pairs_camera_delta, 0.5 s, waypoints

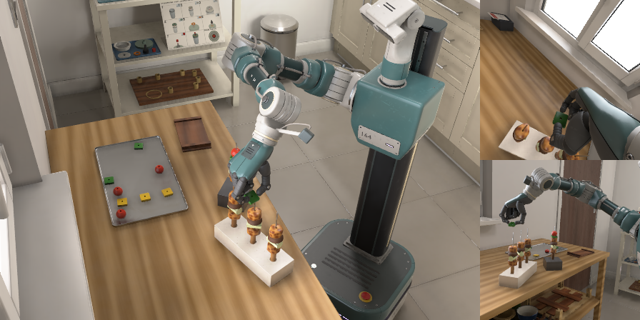R 29 90 1204, 6 84 54, -77 38 -51, 13, tips 18 28 106, 18 66 108, 6 45 65, -10 41 58, -22 41 53. Base. Camera 1820, 2 -78 -63

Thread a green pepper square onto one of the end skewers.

position x=+40 y=+1 z=+0 rotation rx=+0.1 ry=-1.3 rz=-1.2 grip=-13 thumb thumb_x=+0 thumb_y=+2 thumb_z=-1 index index_x=+1 index_y=-4 index_z=-1 middle middle_x=+0 middle_y=+0 middle_z=+0 ring ring_x=+1 ring_y=+0 ring_z=+1 little little_x=+1 little_y=-1 little_z=+1
